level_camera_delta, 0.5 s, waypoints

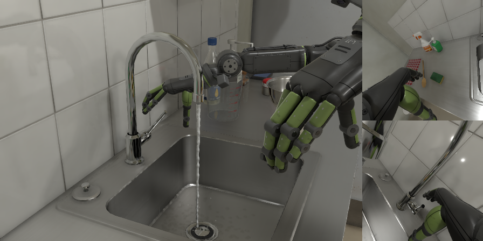R -43 411 1020, -37 93 0, -93 -37 -3, 96, tips 15 -12 123, 21 106 124, 4 107 125, -12 108 121, -28 104 102. L 159 218 440, 0 100 0, 95 0 32, 96, tips 15 12 123, 21 -106 124, 4 -106 125, -13 -107 122, -28 -104 102. Camera 697, 0 38 92, 100 1 0

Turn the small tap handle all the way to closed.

R501499499500500500500t500500500m500499501r500500500l500500500 L500500500
